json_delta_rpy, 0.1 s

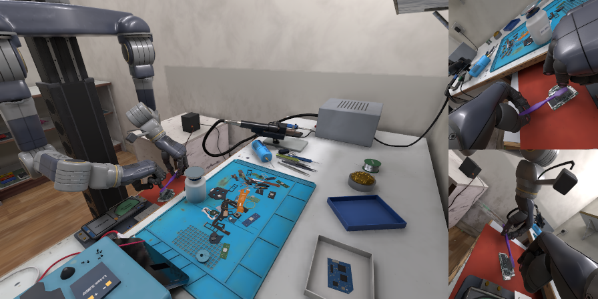R 388 -28 749, 23 42 -88, 12 88 45, 0, tips 21 44 81, 17 49 125, 6 44 74, -10 40 66, -22 39 60. L 353 72 729, -2 -2 -100, -93 -36 2, 6, tips 14 -35 125, 24 -56 126, 6 -57 126, -10 -43 56, -22 -42 51. Base. Camera 881 -358 1149, -52 73 -45, 82 57 -4

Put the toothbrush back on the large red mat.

{"right": {"position": {"x": 3.9, "y": -12.6, "z": 11.5}}, "left": {"position": {"x": 5.9, "y": 2.2, "z": 11.9}, "rotation": {"roll": 1.4, "pitch": 0.6, "yaw": 0.0}, "grip": 0.00}}
